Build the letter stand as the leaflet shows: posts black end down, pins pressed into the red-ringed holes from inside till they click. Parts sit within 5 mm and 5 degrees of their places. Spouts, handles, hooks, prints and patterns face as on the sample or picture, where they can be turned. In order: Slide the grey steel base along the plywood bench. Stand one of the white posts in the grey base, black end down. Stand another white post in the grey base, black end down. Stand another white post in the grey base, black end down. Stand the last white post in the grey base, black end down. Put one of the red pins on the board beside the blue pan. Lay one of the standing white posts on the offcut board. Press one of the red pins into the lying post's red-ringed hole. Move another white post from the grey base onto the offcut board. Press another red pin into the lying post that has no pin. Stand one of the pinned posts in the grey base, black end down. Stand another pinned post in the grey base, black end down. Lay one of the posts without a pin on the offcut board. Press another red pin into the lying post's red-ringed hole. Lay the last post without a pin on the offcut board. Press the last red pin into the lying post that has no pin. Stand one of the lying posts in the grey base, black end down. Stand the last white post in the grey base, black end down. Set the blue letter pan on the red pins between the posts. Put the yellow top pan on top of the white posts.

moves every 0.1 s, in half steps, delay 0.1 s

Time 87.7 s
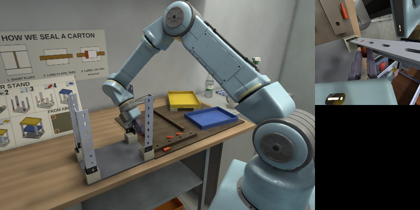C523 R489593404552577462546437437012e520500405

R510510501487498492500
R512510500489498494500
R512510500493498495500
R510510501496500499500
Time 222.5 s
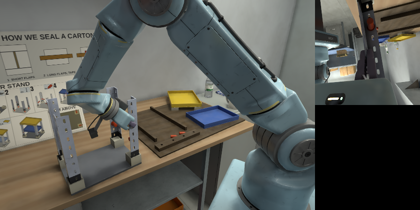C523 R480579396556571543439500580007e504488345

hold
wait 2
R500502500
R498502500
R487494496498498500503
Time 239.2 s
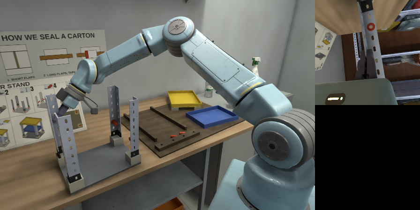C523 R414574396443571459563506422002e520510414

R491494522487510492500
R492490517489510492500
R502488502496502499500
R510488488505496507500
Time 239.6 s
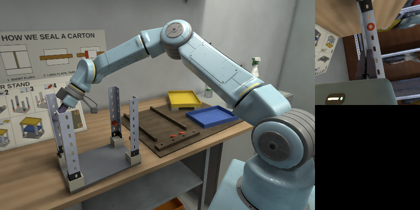C523 R412575399445571457559497419002e517513414

R515488482510490511500
R516486484510490511500
R508490497500496502500
R498492514491504495500
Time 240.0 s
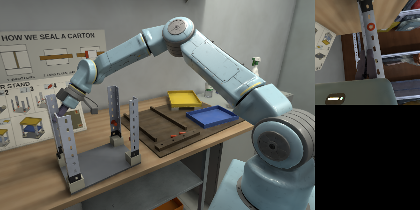C523 R414574396442571459563506422002e520510414

R491494522486510490500
R492492517487510492500
R502488502496502501500
R510488488505496507500
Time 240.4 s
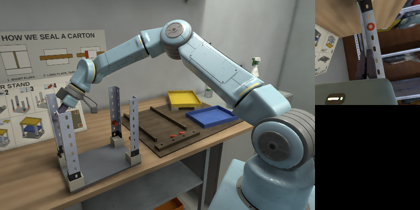C523 R412575400445571457559497419002e518513414

R515486482510490511500
R516488484510490511500
R506490497500498502500
R496492513491504495500
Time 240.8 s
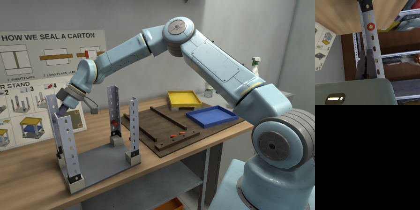C523 R414575396442571459563506422002e520510414

R493494519487508492500
R495492519487510494500
R501488504496504499500
R510486486505496505500
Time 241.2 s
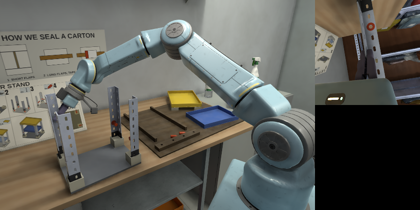C523 R413575400444571457559497419002e518513414

R515486480510490511500
R516488486510490511500
R506492499501498504500
R498492512491504495500
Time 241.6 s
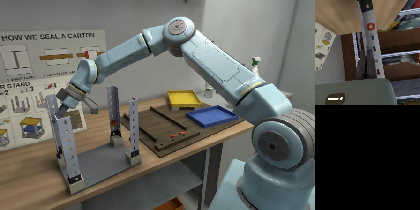C523 R414574396442570459562505422002e520510414

R491494520486508490500
R492492517489508492500
R506488497500500502500
R517486481510492513500
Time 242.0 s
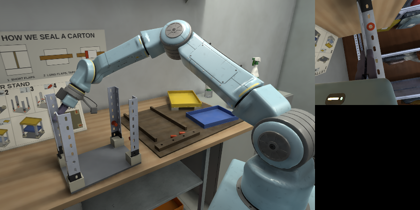C523 R412575399445571457559497420002e518512414

R512486486505494509500
R501488504496500499500
R497492508
hold
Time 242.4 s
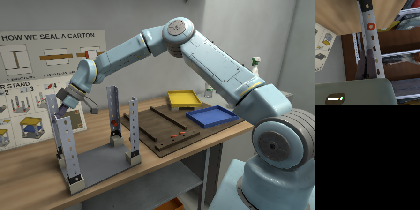C523 R413575398444571457561501421002e519512414

hold
R504490501
hold
hold
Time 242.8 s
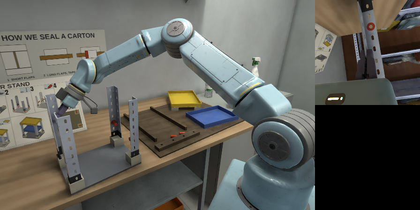C523 R413575398444571457561501421002e518512414

R504488501
R506488501
hold
hold
hold
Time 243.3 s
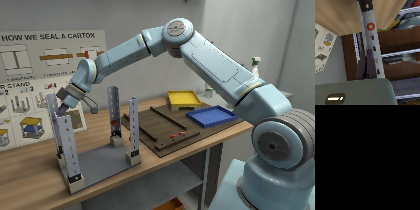C523 R413575398443571457561501421002e519512414

R507488495503498504500
R511488492505496505500
R501490506494502499500
R493494521484508490500
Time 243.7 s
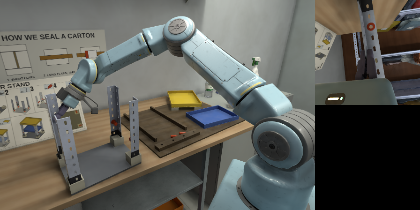C523 R414574397442570458562504421002e520510414

R498494512491504495500
R509486491505496505500
R515484480512492510500
R514488484509490509500
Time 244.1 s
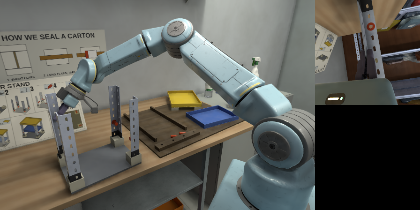C523 R414574398443571458561502421002e519512414

R506490499500496502500
R498492512491504495500
R493492519487510492500
R494490517487510492500
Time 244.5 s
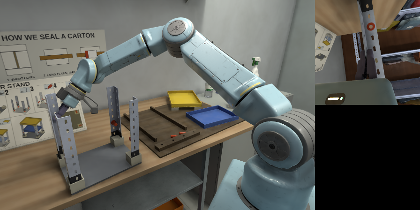C523 R413575398444571457560499420002e518512414

R503488504496502499500
R510488488505494507500
R515486482510490511500
R516486484510492511500
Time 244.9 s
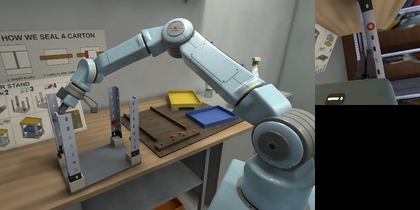C523 R414574398443571457561502421002e519512414

R506490499502498502500
R498494512491504495500
R493494519487508492500
R492490517487508492500
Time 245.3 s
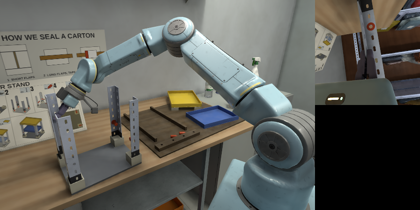C523 R413574398444571457560499420002e519512414

R501488504496502499500
R510488488505496507500
R517486481510490511500
R516486484510490511500
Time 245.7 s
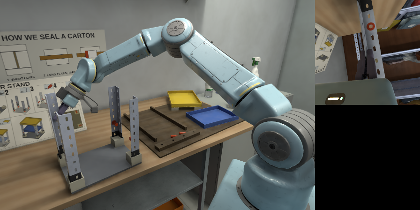C523 R414574398443571458561502421002e519511414

R506490499500498502500
R496492513491504495500
R493494519487508492500
R492492517487510492500
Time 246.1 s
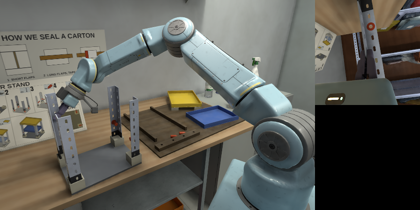C523 R413574398444571457560499420002e519512414

R503488504496502499500
R510486488507496507500
R515486480510492511500
R514488484510490511500
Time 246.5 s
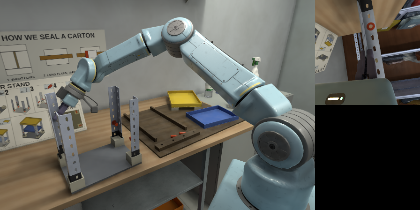C523 R414574398443571458561502421002e519511414

R506490497501496504500
R498490514491504495500
R493492521487508492500
R492492517487508492500
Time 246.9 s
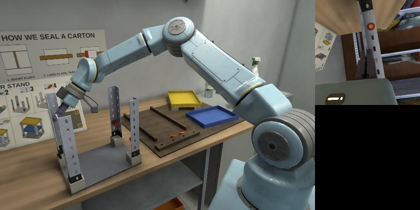C523 R414574398444571457561501421002e519511414

R502490502496502499500
R510488488507496507500
R515486482512492512500
R514486484510490511500
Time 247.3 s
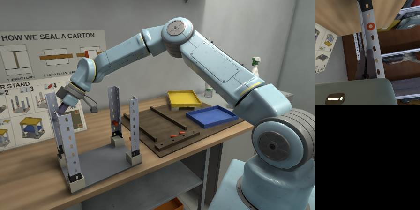C523 R414574397443571459561504421002e520510414

R506490497500496502500
R498492512491504495500
R493494521487510492500
R492492517487510492500
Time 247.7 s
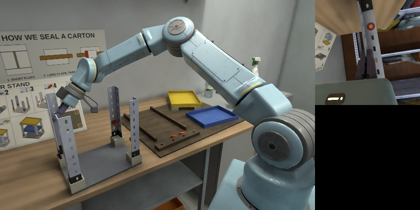C523 R414574398444571457561501421002e519511414

R500488502496502499500
R510486488505494507500
R517486481510490513500
R516488486510490511500
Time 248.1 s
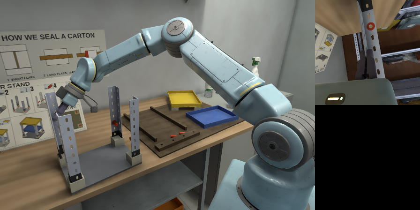C523 R414573398443571458561502421002e519511414

R506490499500498502500
R496492513491504495500
R491494520487508492500
R492492517489510492500
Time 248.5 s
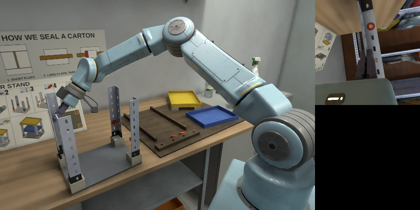C523 R414574398444571457561500421002e519511414

R502488502496502501500
R510486488505496507500
R515486482510492511500
R516486484510490511500
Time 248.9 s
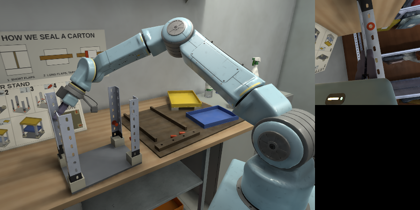C523 R414573398443571458561501421002e519511414

R506490497501496504500
R496492515491504495500
R491494520487508492500
R494492517487510494500
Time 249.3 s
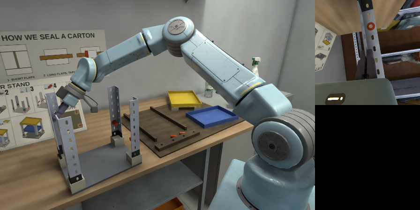C523 R413574399444571457560499420002e519511414

R502488502496502501500
R510486488507496507500
R515486482512490510500
R514486486510490511500
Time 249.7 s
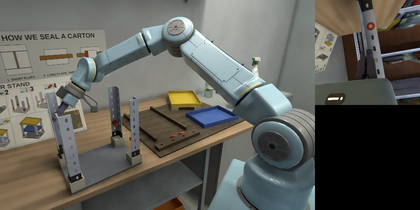C523 R414573397443571458561502421002e519511414

R506490499500496502500
R496492513491504495500
R493494519487508492500
R492492517487510494500
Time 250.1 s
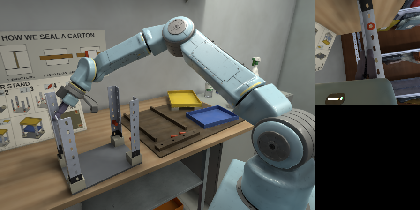C523 R414573398444571457561501421002e519510414

R502488502496502501500
R510486488507494507500
R515486482510490511500
R516488484510490511500
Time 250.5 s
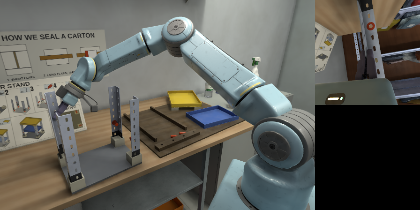C523 R414573397443571458562503421002e520510414

R511490490507492507500
hold
hold
hold
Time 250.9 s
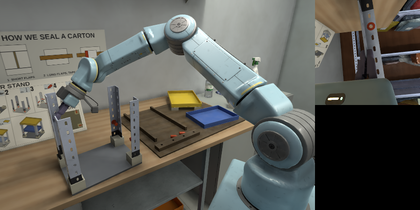C523 R415573396442570458564507423002e521509414

hold
hold
hold
R499490510495502497500
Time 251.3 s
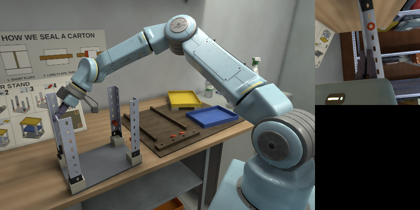C523 R415573396442570458564507423002e521509414

R494492517489508494500
R493492519486510490500
R494492515487508492500
R502490502496502501500
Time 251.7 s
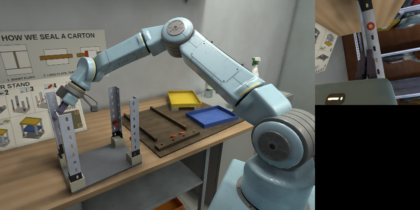C523 R413573399445571456560497420002e518512414

R511488490505496507500
R515484482510490511500
R514486484510490511500
R506490499503496504500
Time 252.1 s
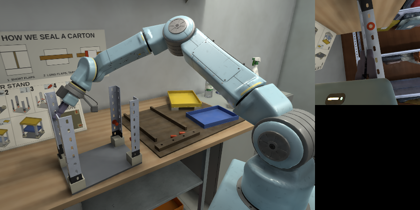C523 R415573396442570458563505422002e520509414

R498492512493504495500
R493494519487508492500
R492492517487508492500
R501488504496502499500
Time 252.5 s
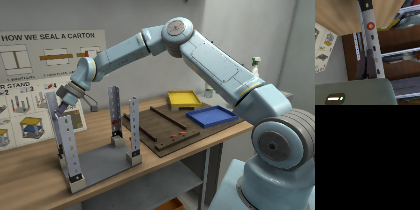C523 R413573399444571456560498420002e519511414

R510486488507496507500
R517486481512492512500
R516488484510490511500
R506490499500496502500
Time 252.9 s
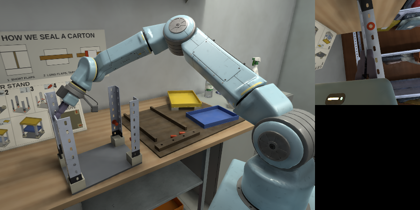C523 R414572397442570459562505422002e520509414

R496492513491504495500
R491494520487508492500
R492492517489508492500
R502488502496502501500
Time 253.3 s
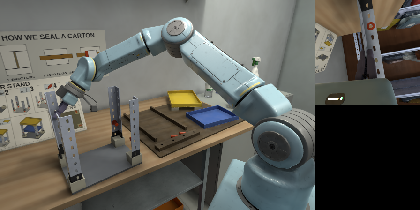C523 R413573399444571456560498420002e519511414

R510486488505496507500
R515486482510492511500
R514488484510490511500
R506490499501496504500
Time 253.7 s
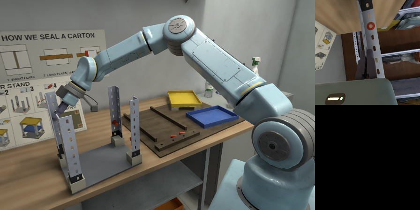C523 R414572396442570458563505422002e520509414

R498492514493504495500
R493494519489508492500
R494492515489508492500
R506486497500500502500
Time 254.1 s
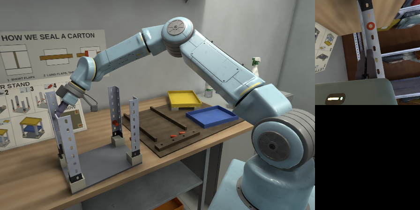C523 R413573399444571457560498420002e519511414

R515486482510490511500
R512486488505494507500
R501490504498500498500
R499492508496502499500
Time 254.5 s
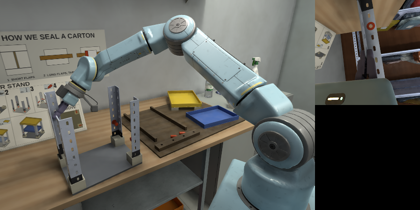C523 R414572397443571458562503421002e520509413

R503490504
hold
hold
hold
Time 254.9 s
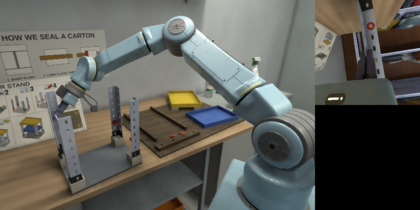C523 R414572398443571457561501421002e519510413

hold
R502488500498500500500
hold
hold
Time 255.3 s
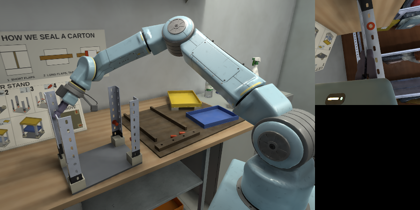C523 R414572398444571457561501421002e519510413

hold
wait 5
R507490495505496505500
R511488490507494507500
R503490504498502500500
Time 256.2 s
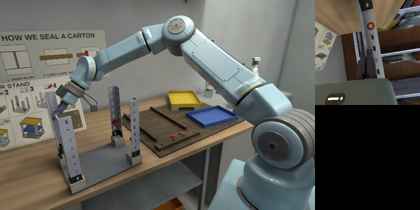C523 R414572397443571458562503421002e519509413

R493492519489510492500
R498492512493504497500
R509488491503496508500
R515486482510490513500
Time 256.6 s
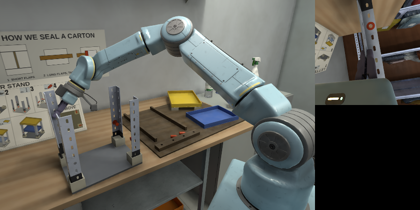C523 R413572399444571458560499420002e518510413

R514488484510490511500
R506490499503496504500
R498492512493504497500
R491494520489508492500
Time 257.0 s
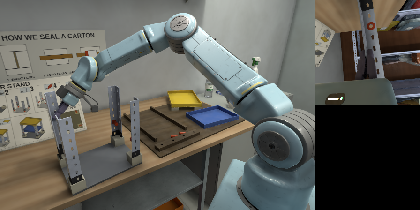C523 R415572396442570459563506422002e521508413

R492492517489510494500
R502488502496504501500
R510488488505494507500
R515488482510490511500
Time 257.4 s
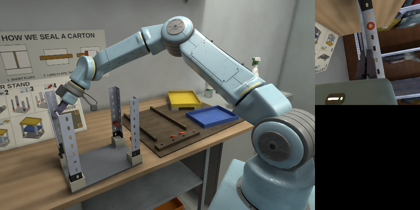C523 R413572399443571458559499419002e519510413

R514488486510490511500
R506488499503496504500
R496492513493504495500
R491494520487508492500
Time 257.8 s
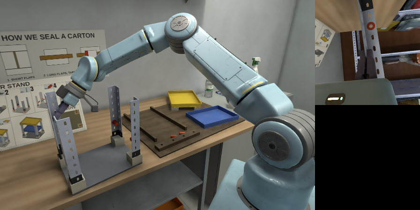C523 R415572396442570459563506422002e521508413

R494492517487510494500
R503490504496504501500
R510488488505494507500
R515486482510490511500
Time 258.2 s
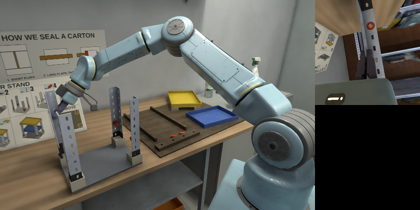C523 R413572398443571458560500420002e519509413

R514488484510490511500
R506490497503496504500
R496492513493504495500
R491492522487510492500
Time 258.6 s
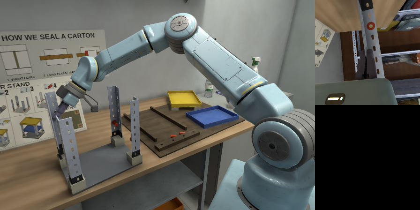C523 R414572396442570459562505422002e520509413

R492490517487510494500
R503490504496502501500
R510490486507494507500
R515488482510490513500
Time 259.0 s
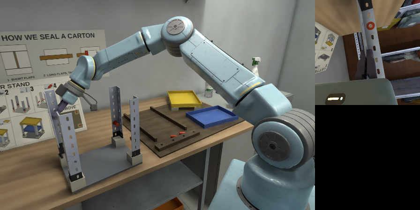C523 R413572399444571458559499420002e519510413

R516486484510490511500
R506490499501496504500
R496492513493504495500
R491492522489510492500
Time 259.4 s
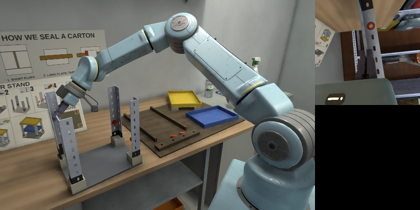C523 R415572396442570459563506422002e521508413

R492490517489510492500
R502490502496502501500
R510490488505494507500
R515486482510490513500
